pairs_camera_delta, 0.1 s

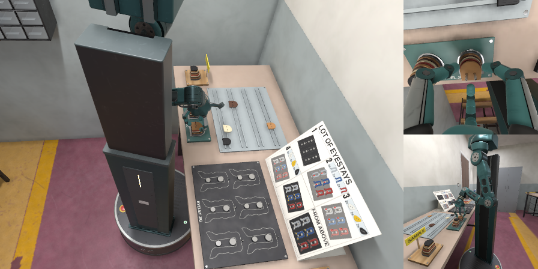R -20 -51 1191, -9 60 79, -46 68 -57, 51, tips 0 -34 153, 29 17 153, -29 17 152. Base. Camera 979, 10 -60 -80

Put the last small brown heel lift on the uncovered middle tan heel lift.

position x=+8 y=-16 z=-11 rotation rx=+0.0 ry=-0.1 rz=+0.0 grip=+1 thumb thumb_x=+0 thumb_y=-1 thumb_z=+0 index index_x=+0 index_y=+0 index_z=+0 middle middle_x=+0 middle_y=+0 middle_z=+0 | base forward=+0 left=+0 turn_left=+0.0
